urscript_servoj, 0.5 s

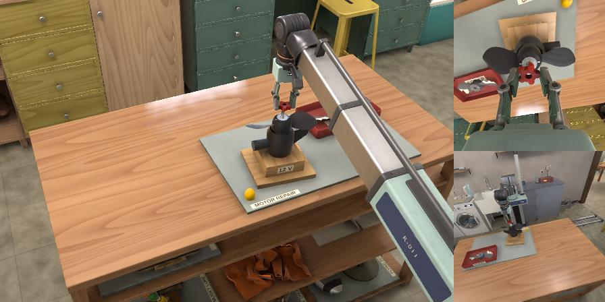R joints 2 105 165 165 0 -105 -170, 812 -32 251, 0 0 -100, 22 98 0, 36. Torso joints 584. Base. Camera -148 598 1044, 69 -32 -65, -42 -91 1
servoj([0.0421, 1.8335, 0.165, 0.165, 0.0016, -1.8378, -2.9614])
rq_move(161)
set_torso([0.584])
set_base([0.000, 0.000, 0.0000])

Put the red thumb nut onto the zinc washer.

servoj([0.0396, 1.8264, 0.164, 0.164, 0.0019, -1.8221, -2.9741])
rq_move(254)
